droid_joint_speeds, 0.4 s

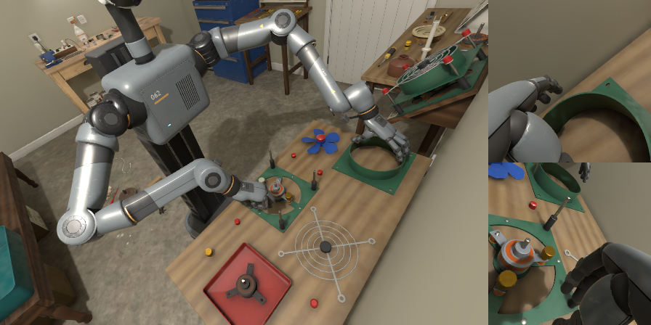R joints 24 60 -51 132 33 -59 35, 472 -96 96, 1 -1 -100, 79 61 0, 30, tips 17 24 123, 26 70 125, 6 70 125, -13 40 66. L joints 84 59 -117 77 76 -17 48, 720 313 74, 0 0 -100, -99 14 0, 96, tips 17 37 106, 32 -130 107, 6 -131 107, -20 -131 104. Torso joints 656. Base. Camera 773 -376 731, -51 47 -72, 80 57 -20

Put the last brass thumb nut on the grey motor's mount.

[-0.30, 0.92, 0.23, 0.16, 1.02, 0.84, -1.09, 0.69, 0.000, 0.000, 0.000, 0.000, 0.000, 0.000, 0.000, 0.000, 0.000, 0.000, 0.000, 0.000, 0.00, 0.00, 0.00, 0.00, 0.00, 0.00, 0.00, 0.00, 0.000, 0.000, 0.000, 0.000, 0.000, 0.000, 0.000, 0.000, 0.000, 0.000, 0.000, 0.000, 0.001, 0.000, 0.000, 0.000]
